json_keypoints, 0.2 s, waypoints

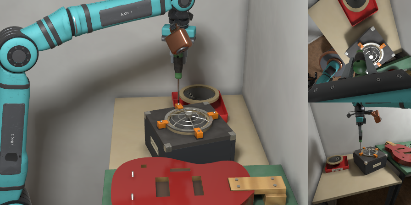R 679 -169 1100, -1 0 -100, 65 -76 -1, 31. Base. Camera -357 -1456 1814, 52 72 -47, 81 -59 -2
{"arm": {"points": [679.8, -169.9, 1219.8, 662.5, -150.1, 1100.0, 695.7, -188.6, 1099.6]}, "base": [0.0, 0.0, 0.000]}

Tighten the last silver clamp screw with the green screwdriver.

{"arm": {"points": [679.4, -171.1, 1220.5, 658.4, -166.4, 1100.5, 700.0, -174.6, 1100.4]}, "base": [0.1, 0.1, 0.000]}
